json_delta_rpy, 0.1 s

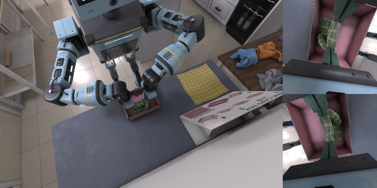R 487 -74 86, -1 17 -99, 100 0 -1, 3. L 489 21 85, 0 -17 -99, -100 0 0, 2. Base. Camera 807 -101 819, -44 13 -89, 40 92 -6

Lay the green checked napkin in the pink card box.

{"right": {"position": {"x": -7.8, "y": 0.2, "z": -8.0}, "grip": 0.01}, "left": {"position": {"x": -8.0, "y": 0.3, "z": -8.2}, "grip": 0.01}}
